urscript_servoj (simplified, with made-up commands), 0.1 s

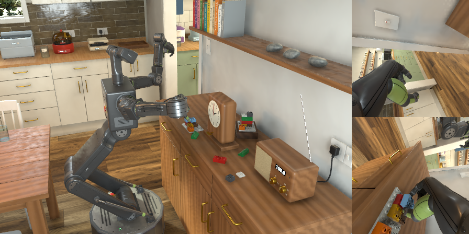R joints 114 53 -117 130 73 -31 -16, 419 -88 50, 53 2 -85, -5 100 0, 16, tips 15 25 124, 15 66 125, 7 45 62, -10 43 56, -22 42 51. L joints 79 24 12 87 -23 -115 -55, 481 540 304, -8 61 -79, -99 -12 1, 26, tips 15 -18 124, 15 -75 126, 7 -43 74, -10 -40 66, -22 -39 59. Torso joints 331. Base. Camera -191 -1800 888, 27 87 -41, 95 -31 -2
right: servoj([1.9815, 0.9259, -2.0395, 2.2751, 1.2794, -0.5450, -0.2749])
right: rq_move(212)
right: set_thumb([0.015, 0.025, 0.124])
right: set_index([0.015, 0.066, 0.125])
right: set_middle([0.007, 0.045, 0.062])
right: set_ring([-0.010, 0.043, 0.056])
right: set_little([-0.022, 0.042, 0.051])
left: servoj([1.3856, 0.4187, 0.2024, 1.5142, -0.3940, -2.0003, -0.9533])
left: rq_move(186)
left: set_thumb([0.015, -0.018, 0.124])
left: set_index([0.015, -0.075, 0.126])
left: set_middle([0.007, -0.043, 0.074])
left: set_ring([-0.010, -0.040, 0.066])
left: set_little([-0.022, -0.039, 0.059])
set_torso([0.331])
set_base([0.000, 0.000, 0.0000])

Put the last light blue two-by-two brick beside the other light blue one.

right: servoj([1.9846, 0.9199, -2.0446, 2.2616, 1.3127, -0.5452, -0.3004])
right: rq_move(253)
right: set_thumb([0.016, 0.038, 0.121])
right: set_index([0.017, 0.052, 0.121])
right: set_ring([-0.010, 0.043, 0.055])
right: set_little([-0.021, 0.042, 0.051])
left: rq_move(187)
left: set_little([-0.021, -0.039, 0.059])
set_base([0.000, 0.000, -0.0001])
